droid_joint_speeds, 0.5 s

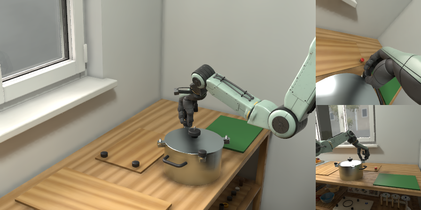R joints -5 13 95 -22 -78 36, 660 -2 937, 0 0 -100, 85 -52 0, 18, tips 10 38 147, 31 73 149, 8 76 150, -13 49 70. Torso joints 770. Base. Camera -447 1210 1662, 67 -64 -37, -68 -73 2

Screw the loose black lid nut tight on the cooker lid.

[-0.14, 0.16, -0.23, -0.35, -0.37, 0.82, 0.98, 0.008, 0.001, -0.003, 0.000, 0.000, 0.000, -0.001, -0.001, -0.002, 0.000, 0.004, -0.001, 0.000, 0.000, 0.000, 0.000]
